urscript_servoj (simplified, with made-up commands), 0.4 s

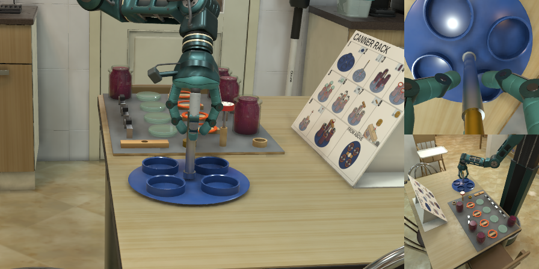R joints 55 20 75 -31 -75 -122, 294 -395 114, 2 5 -100, 36 93 5, 29, tips 0 -24 152, 19 11 152, -20 11 153. Torso joints 783. Base. Camera -175 -1592 509, 36 88 -30, 93 -36 5
servoj([0.9656, 0.3494, 1.3145, -0.5431, -1.3032, -2.1225])
rq_move(204)
set_thumb([0.000, -0.024, 0.152])
set_index([0.019, 0.011, 0.152])
set_middle([-0.020, 0.011, 0.153])
set_torso([0.783])
set_base([0.000, 0.000, 0.0000])

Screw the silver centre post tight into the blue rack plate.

servoj([0.9653, 0.3517, 1.3101, -0.5516, -1.3163, -2.0968])
rq_move(222)
set_thumb([0.000, -0.020, 0.152])
set_index([0.015, 0.009, 0.152])
set_middle([-0.015, 0.008, 0.153])
set_base([0.000, 0.000, 0.0004])
